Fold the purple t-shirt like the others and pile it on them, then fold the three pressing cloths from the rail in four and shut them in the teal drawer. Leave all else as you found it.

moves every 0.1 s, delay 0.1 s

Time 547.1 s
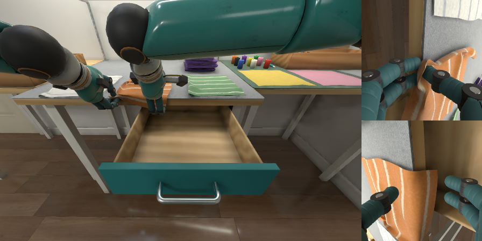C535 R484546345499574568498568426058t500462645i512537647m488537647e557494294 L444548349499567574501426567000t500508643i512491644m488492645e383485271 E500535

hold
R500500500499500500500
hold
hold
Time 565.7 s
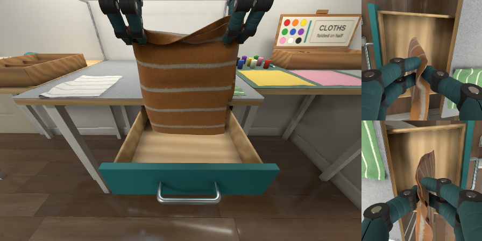C535 R522505312500598521499521402000t500496646i512507646m488507647e596455291 L482506313500598520501480598000t500507643i512491645m488492646e408453293 E500535

R501526496 L501526497
R501523496 L500523497
R501522496 L500522496
R501520497 L501519497
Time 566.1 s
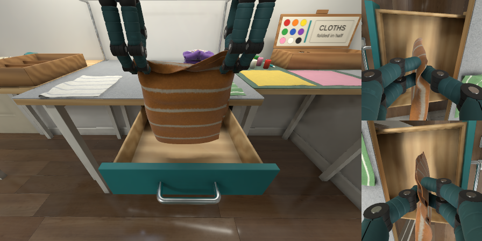C535 R523515311500598521499521402000t500496646i512507646m488507647e597461290 L482517311500598520501480598000t500507643i512491645m488492646e408460293 E500535

R501511498 L501512498
R500504499
L499500500
hold
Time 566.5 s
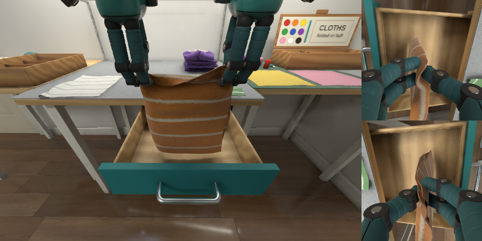C535 R523519310500598521499521402000t500496646i512507646m488507647e597463290 L482520311500598521501479598000t500507643i512491645m488492646e408461293 E500535

hold
hold
R500499500 L500499500
hold
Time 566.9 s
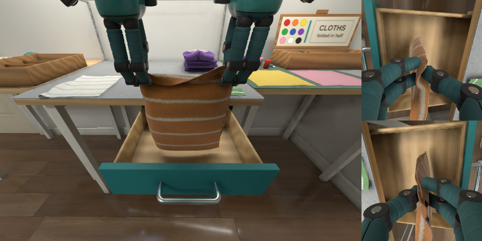C535 R523518310500598521499521402000t500496646i512507646m488507647e597463290 L482520311500598520501480598000t500507643i512491645m488492646e408461293 E500535

R500499501
hold
hold
hold
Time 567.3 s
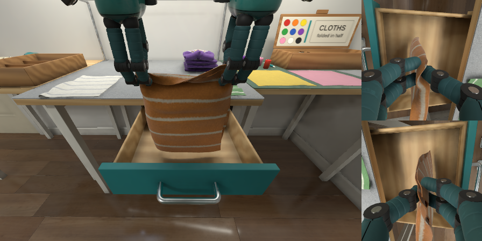C535 R523518311500598521499521402000t500496646i512507646m488507647e597463290 L482520311500598520501480598000t500507643i512491645m488492646e408461293 E500535

hold
hold
hold
hold
